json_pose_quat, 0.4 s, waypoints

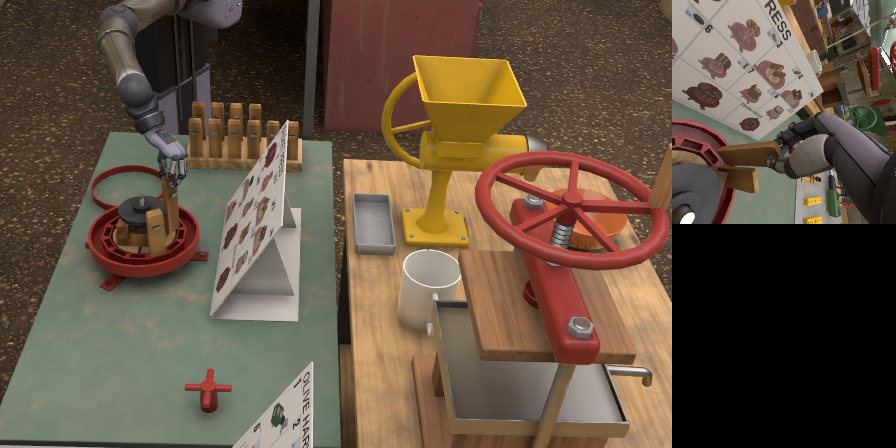R 413 -667 246, 1 -24 -97, 100 4 0, 10, tips 13 26 105, 20 49 105, 6 48 106, -8 34 53. Base. Camera 1346 -1772 1225, -35 72 -60, 88 47 6
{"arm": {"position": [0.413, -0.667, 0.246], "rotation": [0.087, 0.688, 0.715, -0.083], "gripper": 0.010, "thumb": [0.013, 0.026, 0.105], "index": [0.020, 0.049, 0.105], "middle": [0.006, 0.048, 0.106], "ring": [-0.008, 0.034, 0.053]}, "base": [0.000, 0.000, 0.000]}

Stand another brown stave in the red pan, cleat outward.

{"arm": {"position": [0.412, -0.669, 0.204], "rotation": [0.085, 0.676, 0.728, -0.076], "gripper": 0.000, "thumb": [0.013, 0.029, 0.104], "middle": [0.006, 0.046, 0.104]}}
